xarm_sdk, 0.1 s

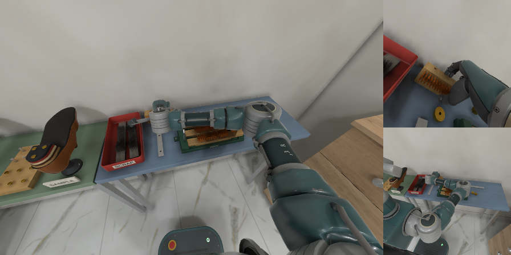R 630 98 855, 44 5 -90, 89 9 44, 58, tips 15 11 125, 24 83 125, 6 85 125, -10 40 66, -22 39 60. Base. Camera 131 -10 1299, 66 -7 -75, -11 -99 0
arm.set_servo_cartesian([629.7, 97.6, 855.1, 153.7, -0.4, 96.1])
arm.set_gripper_position(518)
arm.move_thumb(14.8, 10.5, 124.6)
arm.move_index(23.9, 83.2, 125.4)
arm.move_middle(6.2, 84.8, 125.4)
arm.move_ring(-9.7, 39.9, 66.4)
arm.move_little(-21.6, 39.0, 60.0)
base.move(0.0, 0.0, 0.0)

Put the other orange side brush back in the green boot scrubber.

arm.set_servo_cartesian([628.6, 96.9, 860.4, 154.6, -0.3, 96.0])
arm.set_gripper_position(548)
arm.move_thumb(14.8, 6.5, 124.6)
arm.move_index(22.9, 85.2, 125.4)
arm.move_middle(6.1, 81.9, 125.4)
arm.move_little(-21.4, 39.1, 60.1)
base.move(0.0, -0.1, 0.0)
